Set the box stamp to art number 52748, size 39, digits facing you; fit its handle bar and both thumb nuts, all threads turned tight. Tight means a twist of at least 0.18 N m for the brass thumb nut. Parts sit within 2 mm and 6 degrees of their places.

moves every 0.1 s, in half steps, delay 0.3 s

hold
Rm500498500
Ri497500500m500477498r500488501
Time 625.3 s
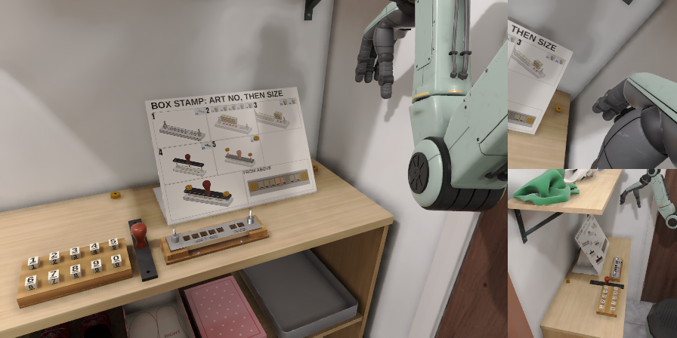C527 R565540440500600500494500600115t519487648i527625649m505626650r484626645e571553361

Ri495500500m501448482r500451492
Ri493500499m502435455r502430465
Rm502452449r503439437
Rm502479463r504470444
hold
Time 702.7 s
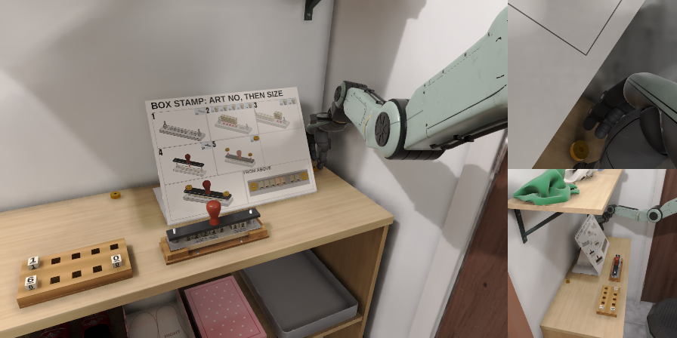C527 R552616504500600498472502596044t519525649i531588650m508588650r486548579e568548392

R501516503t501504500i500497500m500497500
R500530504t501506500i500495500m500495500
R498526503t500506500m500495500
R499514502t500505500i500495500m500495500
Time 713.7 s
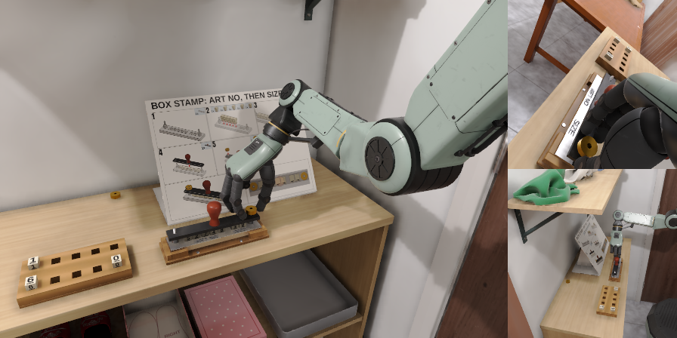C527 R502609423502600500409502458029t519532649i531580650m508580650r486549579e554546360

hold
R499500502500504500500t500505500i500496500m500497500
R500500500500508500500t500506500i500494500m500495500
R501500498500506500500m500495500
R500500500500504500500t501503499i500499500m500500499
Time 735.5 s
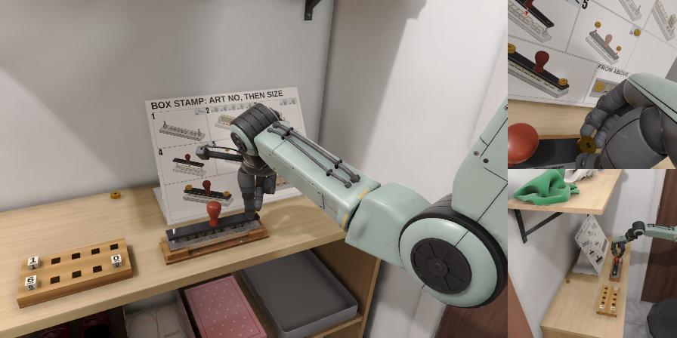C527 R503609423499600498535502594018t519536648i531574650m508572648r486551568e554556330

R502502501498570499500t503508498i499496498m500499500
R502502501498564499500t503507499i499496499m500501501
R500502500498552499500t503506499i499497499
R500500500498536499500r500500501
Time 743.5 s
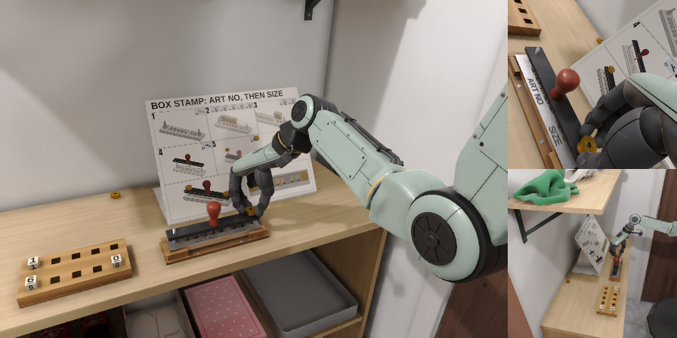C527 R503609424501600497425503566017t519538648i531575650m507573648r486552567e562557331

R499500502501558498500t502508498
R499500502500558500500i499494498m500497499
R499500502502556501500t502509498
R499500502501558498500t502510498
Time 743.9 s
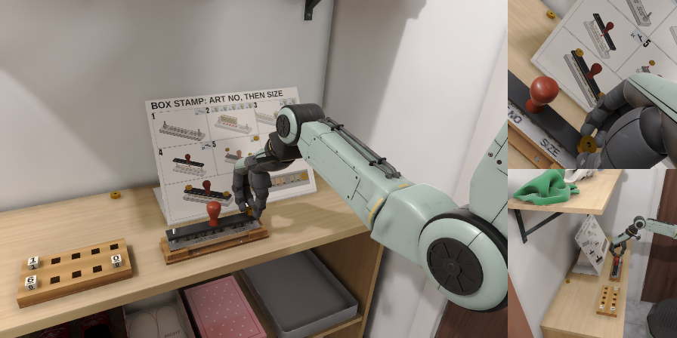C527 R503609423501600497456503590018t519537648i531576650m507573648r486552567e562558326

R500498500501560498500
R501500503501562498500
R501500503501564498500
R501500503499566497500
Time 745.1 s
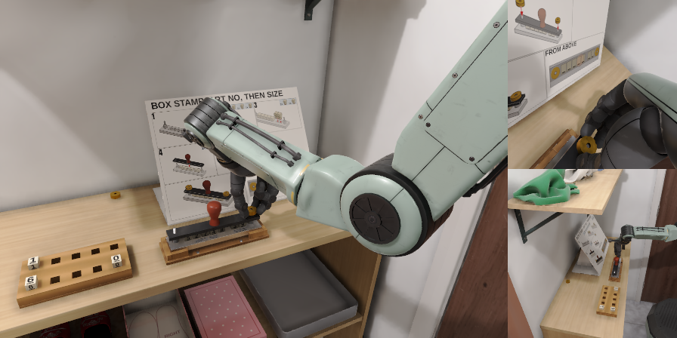C527 R503609423497600499587503549018t518537649i531575649m508573648r486552567e541550342

Rm499498499
Rt503509498
hold
Rt502506499i499498500m500499500
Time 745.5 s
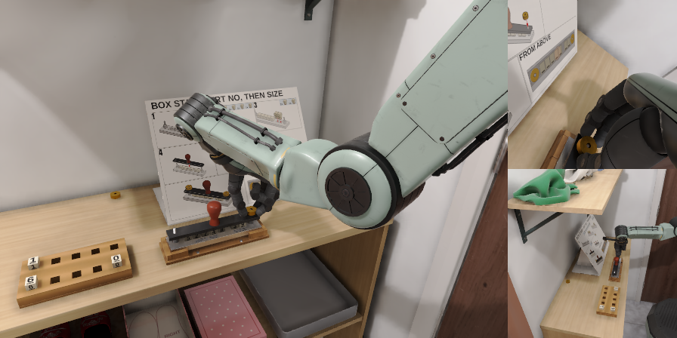C527 R503609423498600499592502538018t518537649i531575649m508573648r486552567e537547346

R503498502500496500500t500501500i500499500m501500500
R503498502500490500500t500499500i500501500m501501500
R502498501500484500500
R502498501500478500500t500500499i500502500m500502500
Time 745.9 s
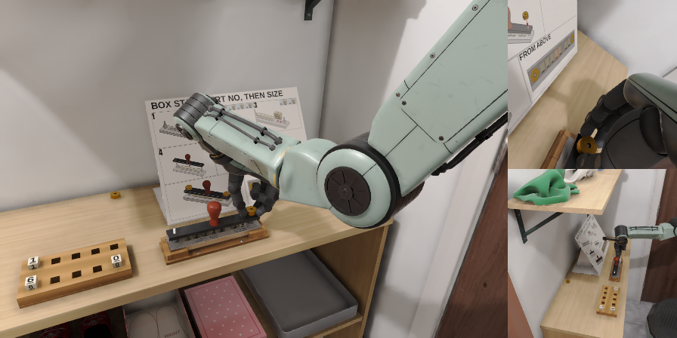C527 R503609423498600499591502540019t518535649i531575650m508572648r486552567e537548346

R502500501500464500500t500500499i500502500m500502500
R502498501500450500500t500498500i500503500m500503500
R500498500500440500500t500498500i500501500
R500500500502432501500t500498500
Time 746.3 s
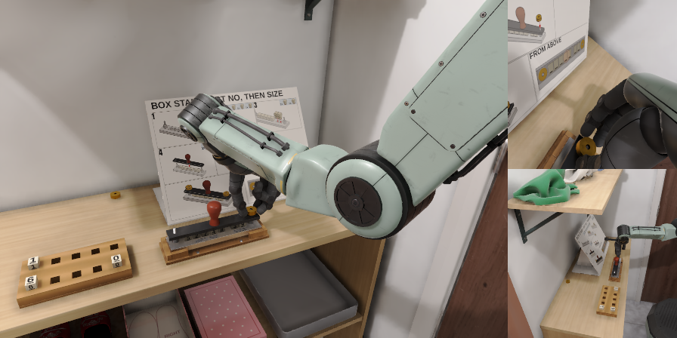C527 R503609424498600498583502556023t518534649i531577649m508574648r486552567e541550342

R500502500502430501500m500501500r500499502
R502500501502430501500t501500500i500501500m500502501r500499506
R500500500502430501500i500502500m500503501r500499506
R500500500502432501500m500503501r500499507
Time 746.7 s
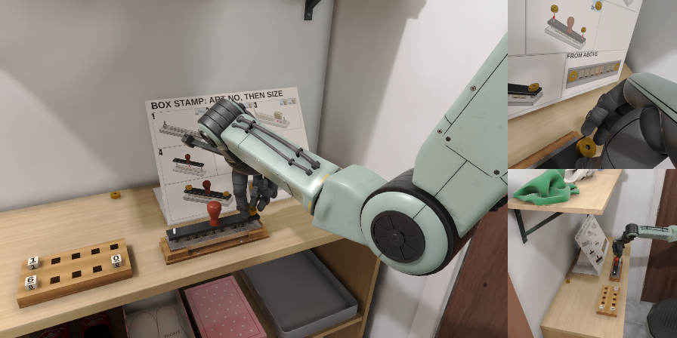C527 R503609424499600497547503588026t518532648i531578649m508576648r486551568e551555333

R500500500501436503500t501500500m500502501r500499506
R500500500501438503500r500498505
R500500500502440501500r500499503
R499498502502442501500r500499502
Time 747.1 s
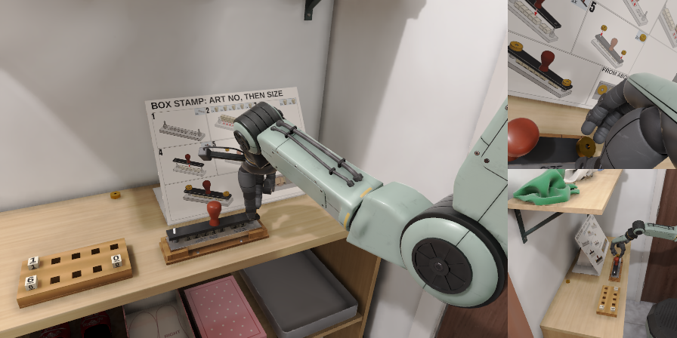C527 R503609424500600497497503600029t519532649i531580649m508580649r487550576e559558326

R497500501499444502500r500500501
R498500499499444502500
R500500500499444502500
R499500502499442502500
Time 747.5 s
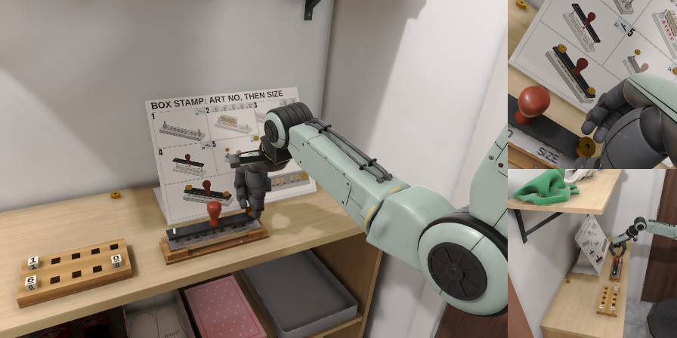C527 R503609424501600498449502586029t519532648i531580649m508580650r487548579e562558326

R499500502500440500500
R500500500500438500500
R500500500499436502500
R500500500497434501500
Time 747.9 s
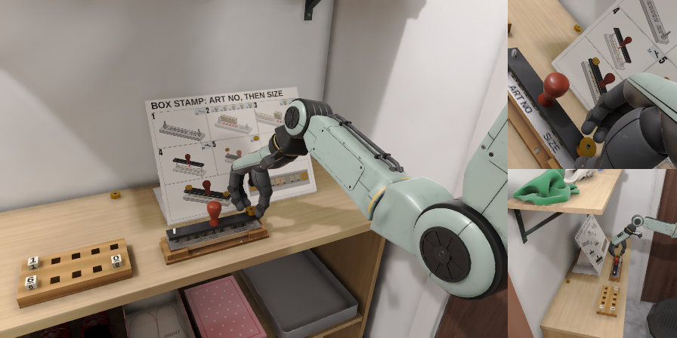C527 R503609424502600499420502560029t519532648i531580649m508580650r487548580e562557331

R498500499498432499500
R498500499500430500500
R500500500497430501500
R500498500498430499500
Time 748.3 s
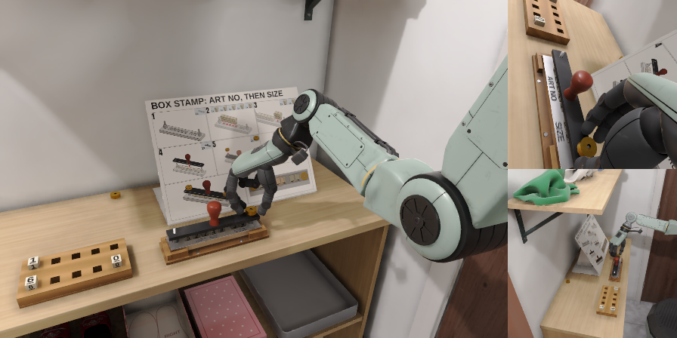C527 R502609424502600500401502514029t519532648i531580649m508580650r487548580e560554343

R500498500498430499500
R498500499498430499500
R500500500498430499500
R500498500498430499500
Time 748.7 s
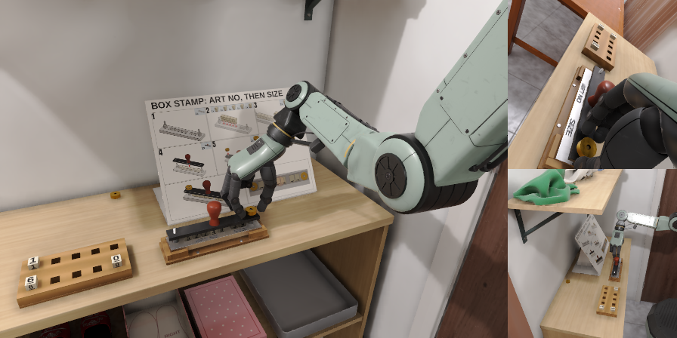C527 R502609423501600502408502461029t519532648i531580649m508580650r487548580e555547358

R500498500499430497500
R500498500499430497500
R499498497499428497500
R499498497499436497500
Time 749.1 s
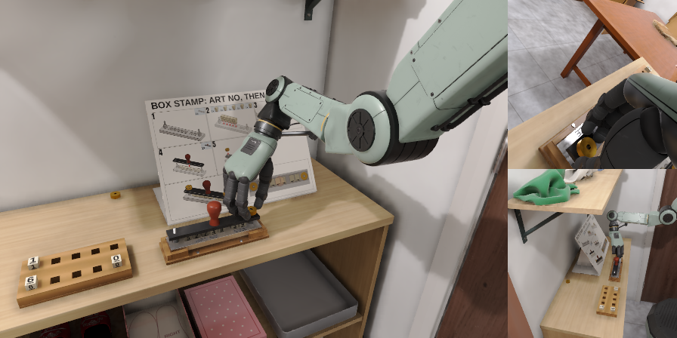C527 R502609424500600502447502415029t519532648i531580649m508580650r487548580e547537371

R500500500501450498500
R500498500500468500500
R501498498
hold
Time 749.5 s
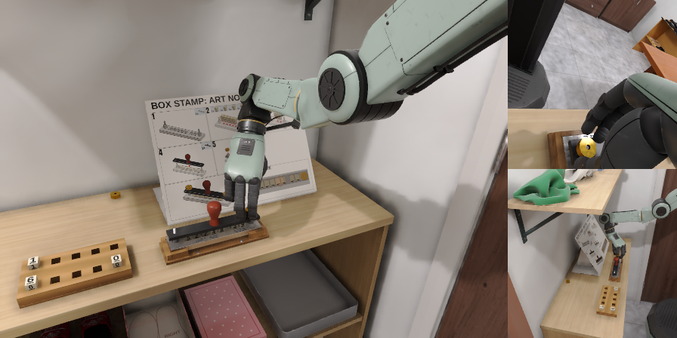C527 R502609423500600502485502401029t519532648i531580649m508580650r487548580e538526379

hold
hold
R500502500501504498500t500503500i500498500m500497500
R500502500501506498500t500505500i500497500m500495500
R500500500500506500500m500495500
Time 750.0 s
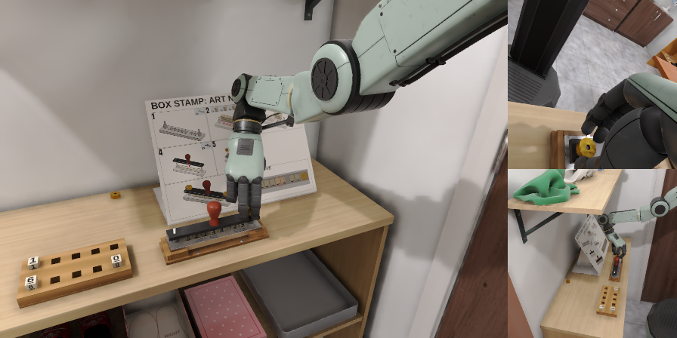C527 R502609423500600502490502401029t519532648i531580649m508580650r487548580e537525380

Rt500499500i500497500
Rt500502499i500501500
R501500498500502500500t501509498i499498500m500497499r500500498
Rt502517495i499495498m499494497r500500496
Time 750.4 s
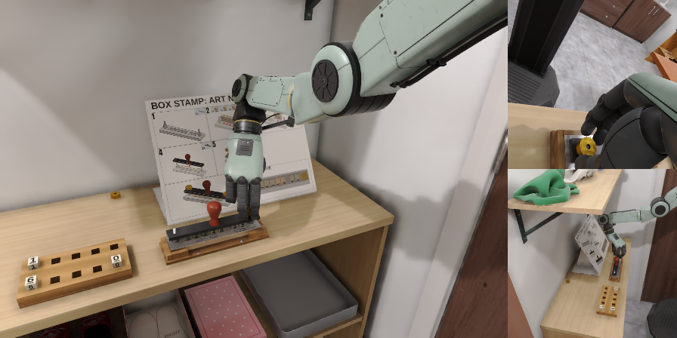C527 R502609423500600502486502401022t519534649i531577649m508575650r487548580e537526380

R500500500500504500500t502522493i499491497m499491496
R500500500500510500500t502518495i499493498m499493497r500500496
R499498497500518500500t501518495i499493498r500500497
R499498497500532500500r500500497
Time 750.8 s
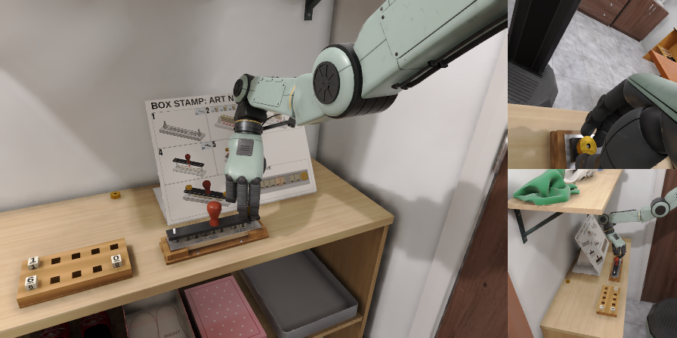C527 R502609423500600502485502401018t520537648i530575649m508573649r487548577e538526379

R501500498500548500500t502517495r500501497
R500500500499560502500t502515496i499494499m500494498r500501497
R500500500499568502500t502514496i499495499m500495498r500501497
R498500499500570500500t502513496r500501497
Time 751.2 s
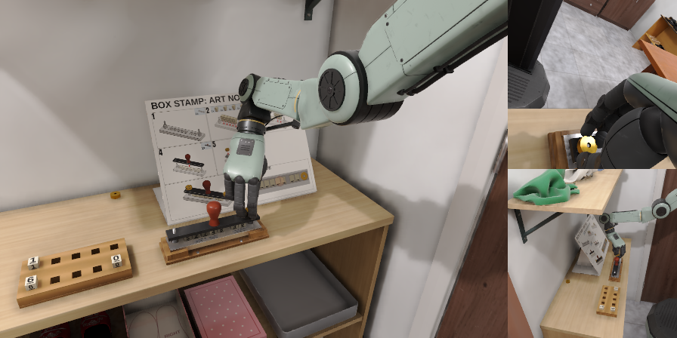C527 R502609423501600502466502406017t519538648i531575649m507573649r487548573e542531376

R498500499500570500500t502512497i499496499
R498500499501570503500t502511497m500496499r500501498
R498500499502570501500t502510497i499497499m500497499r500502499
R498500499502570501500
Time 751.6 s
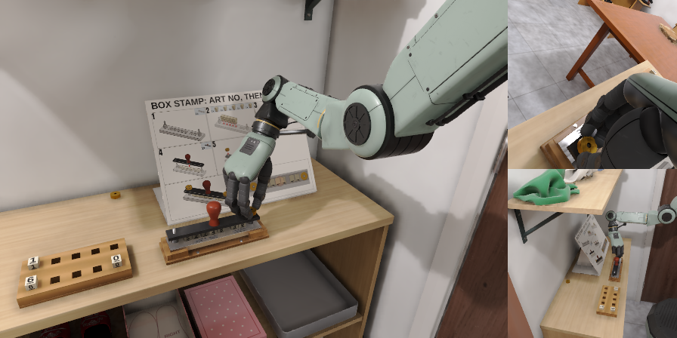C527 R502609424502600501425502434017t519538648i530575649m508573649r486550569e551542366

R500500500502570501500t502510498
R500500500502572501500i500498499
R500500500502572501500i500497499
R500500500502570501500
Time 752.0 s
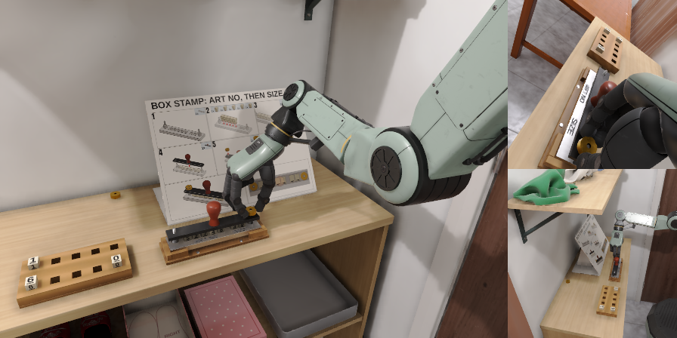C527 R502609424502600500401502488018t519537648i530575649m508573649r486552568e558551351

R500500500500570500500
R500500500500568500500
R499500502502564501500t502508498m500497499
R499500502503562499500t502507498i499497499
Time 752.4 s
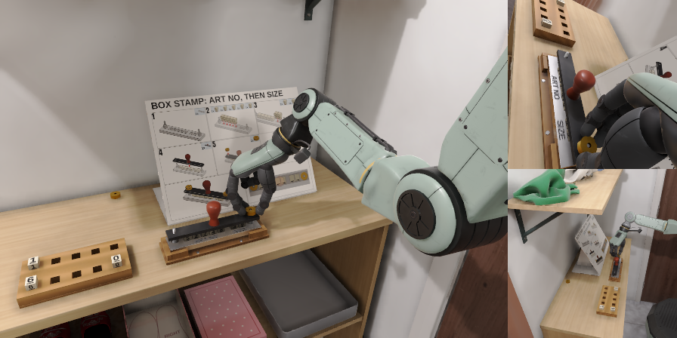C527 R503609423502600498406503534018t519538648i531575649m508573649r486552568e561556337

R500500500503560499500
R500500500503558499500
R499500502502556501500
R501500503500556500500t502509497
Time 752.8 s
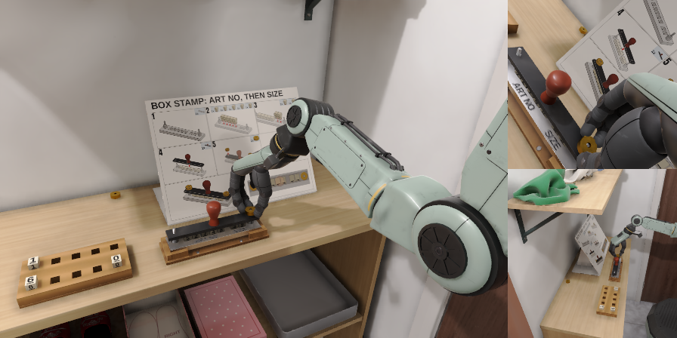C527 R503609423501600497433503574018t519537648i530575649m508573649r486552568e563558327

R502500501501558498500t502511497m500497499
R502500501501558498500t502512497i500495499m500496499
R501500503500558500500t502513497m500495498
R501500503500562500500i499494499
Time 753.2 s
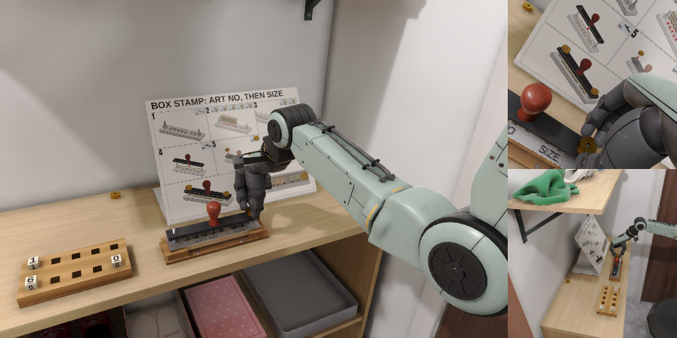C527 R503609423500600497471503596018t520537648i530575649m508573649r486552568e562558325

R501500503499564497500i499495499
R501500503499566497500t502511497i499496499m500497499
R499500502498568499500t501510497i499497499
R500500500498570499500t502509497i499498499m500498499
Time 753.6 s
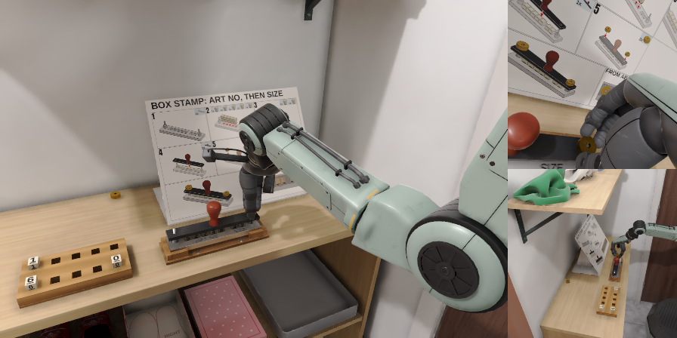C527 R503609423499600498517502599017t520537648i531575649m508572649r486552568e556557328

R502500501498570499500t502508498
R502500501498570499500
R502500501498566499500t502511497i500497499
R502500501497552498500t502513497i500496499m500497499
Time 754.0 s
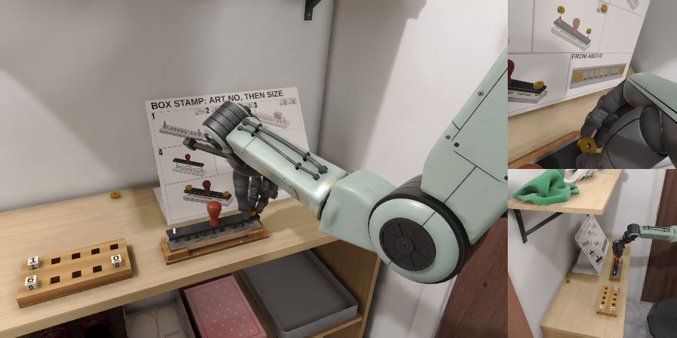C527 R503609423498600499564502577018t519537648i530575649m508573649r486552568e546553337

R502500501497536498500
R502500501498518499500
hold
Rt503512497i499497499
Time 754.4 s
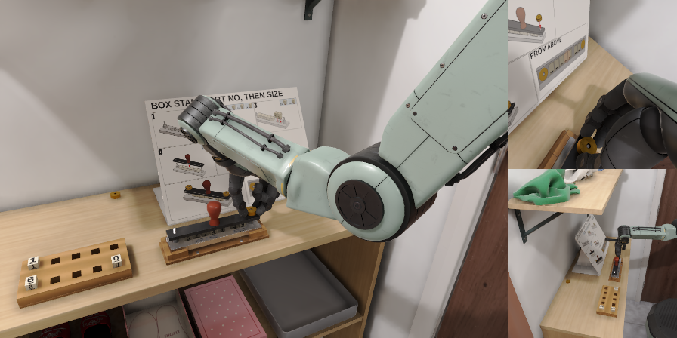C527 R503609423498600500591502540017t519537648i531574649m508573649r486552568e537548345

hold
Rt502507499i499498500m500498500
R503500502498496499500t500501500i500499500m500499500
R503500502498490499500t500499500i501500500m500501500
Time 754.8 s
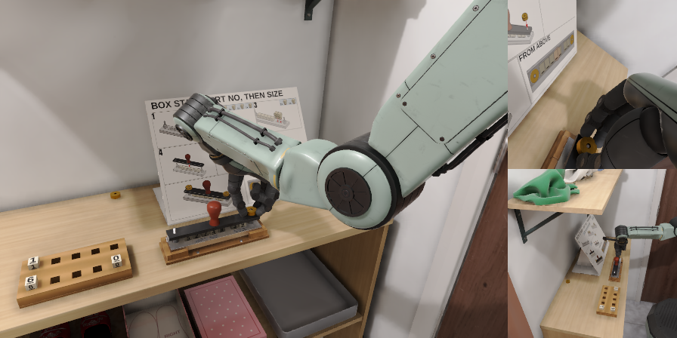C527 R503609423498600500592502538017t519537648i531574649m508573649r486552568e537547346

R503500499499484502500i500501500
R502498501499476502500i500502500m500502500
R502500501500464500500t500500499i500502500m500502500
R502500501500452500500t500498500i500503500m500504500
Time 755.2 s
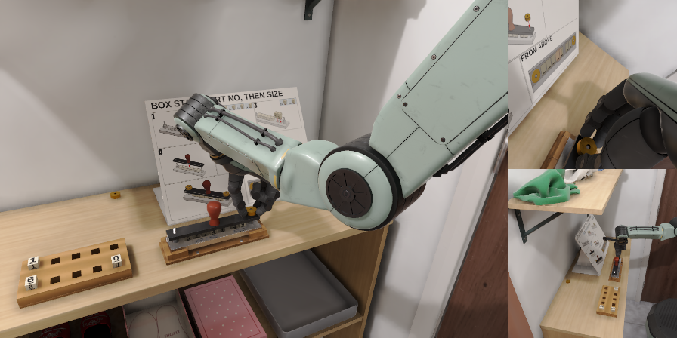C527 R503609423498600499590502543020t518535649i531574649m508573649r486552568e538549344

R501500498500440500500t500498499i500502500m500503500
R501500498500432500500i500501500
R501500498500428500500m500502500r500499502
R502500501502428501500i500501500m500502500r500498506
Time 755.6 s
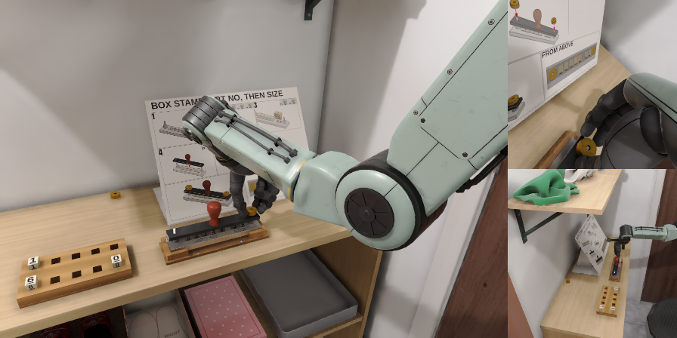C527 R503609424499600498569502573026t519532649i531578649m508577649r486552568e545553337

R500500500502430501500t501500501r500499506
R500500500502434501500i500502501m500502501r500499507
R498500499501436503500r500499506
R498500499499438502500m500501500r500498505
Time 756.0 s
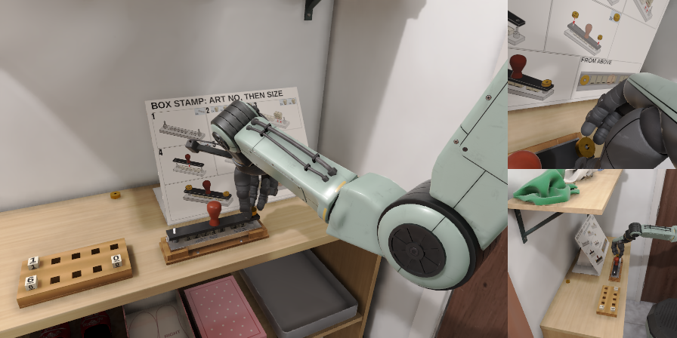C527 R503609424500600498528502596028t519532648i531578649m508579649r487550571e556557329

R500500500499440502500
R499500502501442503500
R499500502502444501500r500500501
R500500500502444501500
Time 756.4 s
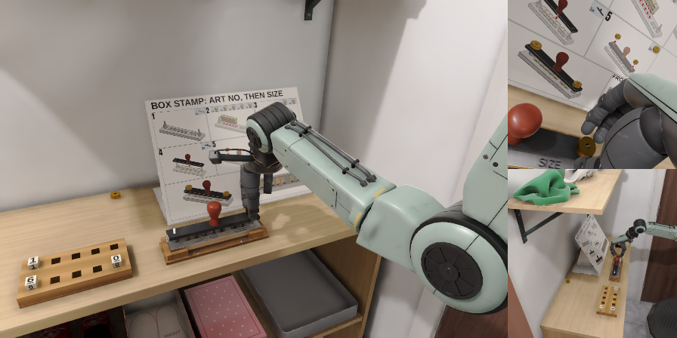C527 R503609423501600497480503598029t520532649i531580650m508580650r487549579e561558325

R500500500499444502500
R498500499499442502500
R497500501499440502500
R500500500499438502500
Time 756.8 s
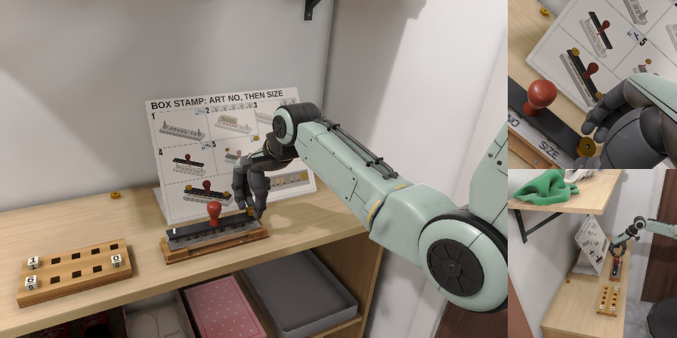C527 R503609424502600499441502580029t520532649i531580650m508580650r487549580e563558327

R499500502500436500500
R500500500498432499500
R500500500498430499500
R500500500497430501500
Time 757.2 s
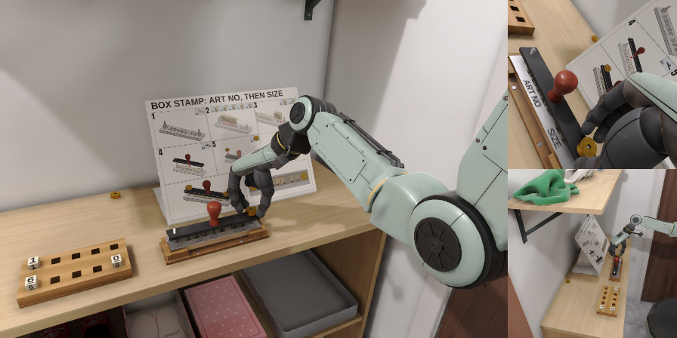C527 R503609424502600500411502545029t520532649i531580650m508580650r487549580e561556336

R498500499497430501500
R500498500498430499500
R500498500498430499500
R498500499498430499500
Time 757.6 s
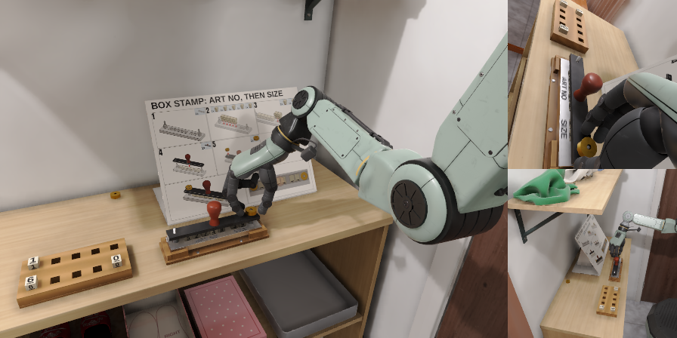C527 R502609424502600501400502493029t520532649i531580650m508580650r487549580e558551351

R498500499498430499500
R500498500498430499500
R501498498499430497500
R501498498501430498500
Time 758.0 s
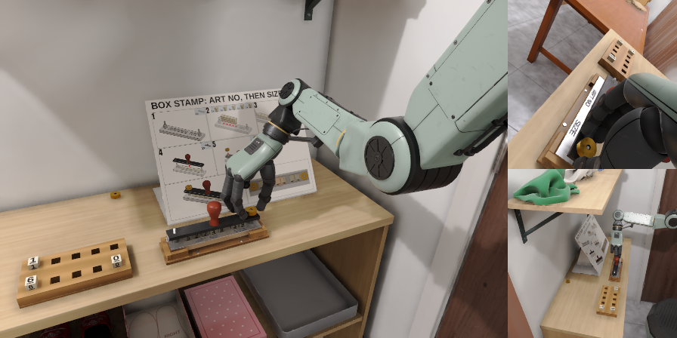C527 R502609423501600502418502443029t520532649i531580650m508580650r487549580e551542365

R500500500501430498500
R500500500499438497500
R498498499499450497500
R500498500498466499500
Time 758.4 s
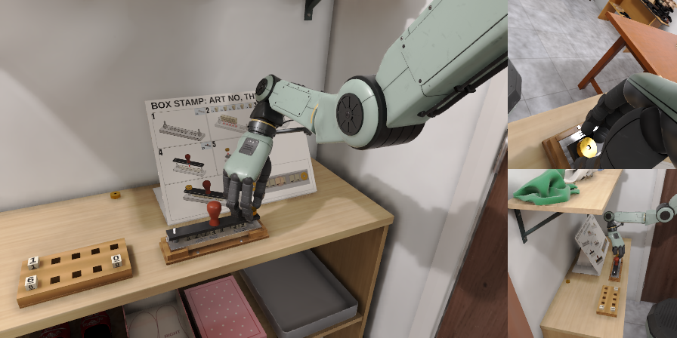C527 R502609423500600502459502409029t520532649i531580650m508580650r487549580e542531376

R501498498
R501498498501498498500
hold
hold
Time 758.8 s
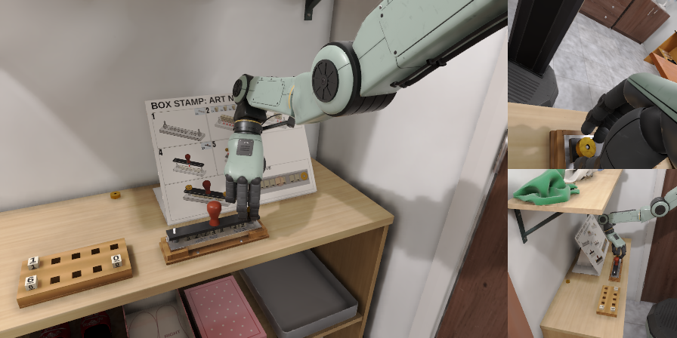C527 R502609423499600501490501400029t520532649i531580650m508580650r487549580e537524381

hold
R499502502500504500500t500504500i500495500m500497501
R499502502500508500500t500506500i500494500m500496501
Rm500495500
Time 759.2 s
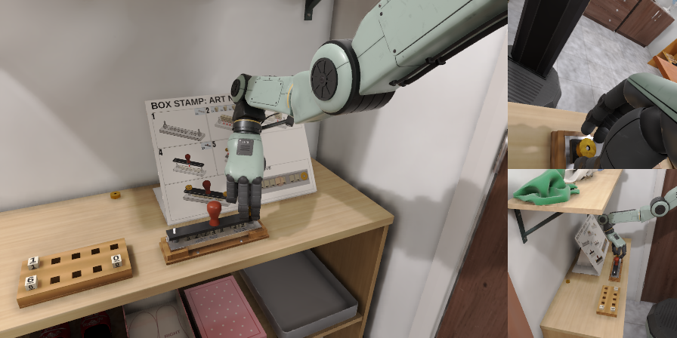C527 R502609423500600502490502400029t520532649i531580650m508580650r487549580e537525380

R501500498500502500500t500503499i500498499m500499499
R501500498500502500500t501507498i499497499m500498499r500500497
Rm500499499r500500496
R500498500500502500500t501509498i499496499m500497499
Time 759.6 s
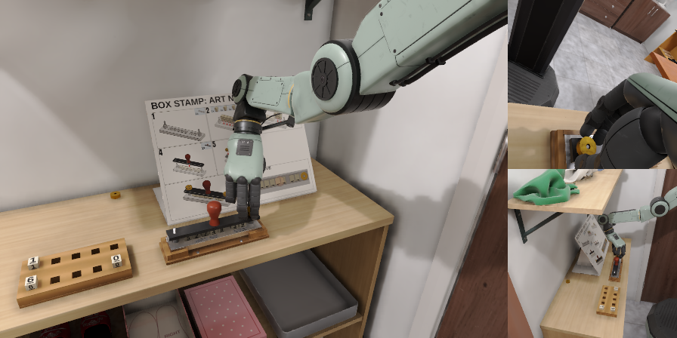C527 R502609423500600502487502401021t519535649i531575650m508576650r487549580e537525380

R500498500500504500500t501511497i499494498m500497498r500500497
R500500500500510500500r500500497
R498500499500518500500t501511497i499493498m500497499r500500497
R498498499500534500500r500500497
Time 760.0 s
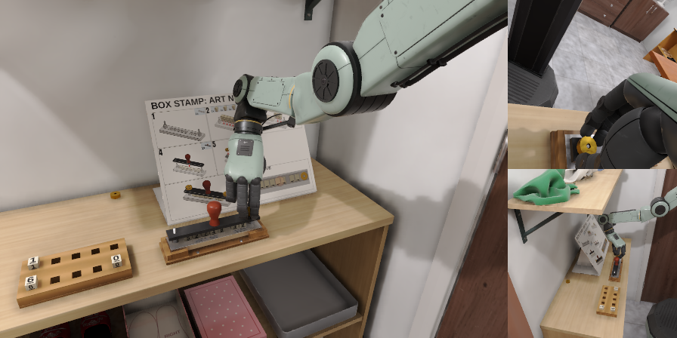C527 R502609423500600502485502401018t520537648i530575650m508574649r487549576e538526380

R500498500500548500500t502511497m500496499r500501497
R500500500501558503500r500501497
R500500500501566503500
R500498500500570500500t502509498m500498500r500501497
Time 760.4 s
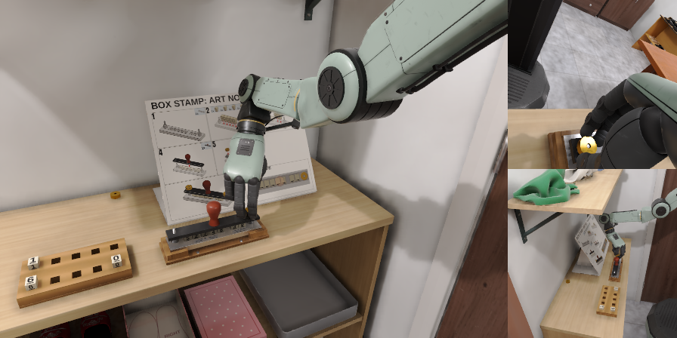C527 R502609423501600502466502406018t519537648i530574650m508574649r487549572e542531376

R500500500500570500500i499495499
R500500500502568501500t502508498r500501498
R501500498502570501500r500501499
R501500498500570500500t502507498i500496498m499499499
